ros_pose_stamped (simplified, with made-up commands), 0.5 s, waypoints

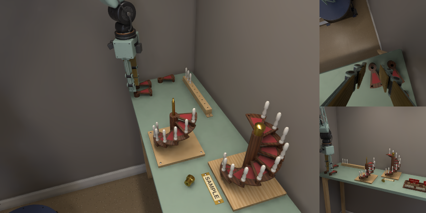R 780 295 71, 0 -1 -100, 44 90 -1, 44. Base. Camera 697 -617 652, 17 76 -63, 96 -27 -7
pose: {position: {x: 0.7800, y: 0.2953, z: 0.0714}, orientation: {x: -0.225, y: -0.974, z: 0.004, w: 0.000}}
gripper: {position: 0.0441}
base: {forward: 0.0000, left: 0.0000, turn_left: 0.000}

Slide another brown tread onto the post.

pose: {position: {x: 0.7795, y: 0.2942, z: 0.0288}, orientation: {x: -0.226, y: -0.974, z: 0.003, w: 0.001}}
base: {forward: 0.0000, left: 0.0001, turn_left: 0.000}
